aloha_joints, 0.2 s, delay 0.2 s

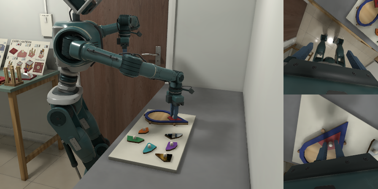R joints 80 32 -101 73 -93 72 24, 541 -199 51, 0 1 -100, 31 -95 -1, 24. L joints 103 27 -80 127 -71 96 -78, 283 58 301, 0 0 -100, 0 -100 0, 110. Torso joints 431. Base. Camera 319 -1470 607, 4 94 -33, 100 -4 2
[1.792, 0.473, -1.388, 2.222, -1.241, 1.671, -1.357, 1.00, 1.393, 0.561, -1.765, 1.276, -1.630, 1.249, 0.427, 0.22, 0.431, 0.000, 0.000, 0.000]

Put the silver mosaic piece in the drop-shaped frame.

[1.793, 0.472, -1.388, 2.222, -1.241, 1.671, -1.356, 1.00, 1.423, 0.590, -1.755, 1.311, -1.618, 1.280, 0.427, 0.21, 0.431, 0.000, 0.000, 0.000]
